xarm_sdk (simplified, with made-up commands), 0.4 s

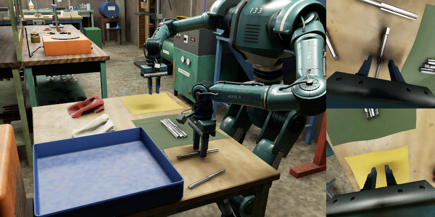R 398 -235 91, -1 0 -100, 100 1 -1, 24. L 402 200 17, 0 1 -100, -7 -100 -1, 45. Base. Camera 873 958 518, -37 -85 -37, -92 40 2
right.set_servo_cartesian([397.8, -234.5, 90.9, -179.5, 0.3, 90.5])
right.set_gripper_position(183)
left.set_servo_cartesian([402.5, 199.6, 17.3, -179.7, -0.2, -4.1])
left.set_gripper_position(350)
base.move(0.0, 0.0, 0.0)

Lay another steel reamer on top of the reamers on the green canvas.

right.set_servo_cartesian([397.7, -234.5, 90.9, -179.5, 0.3, 90.5])
left.set_servo_cartesian([402.5, 199.6, 17.4, -179.7, -0.2, -4.1])
left.set_gripper_position(6)
base.move(-0.2, 0.1, 0.0)
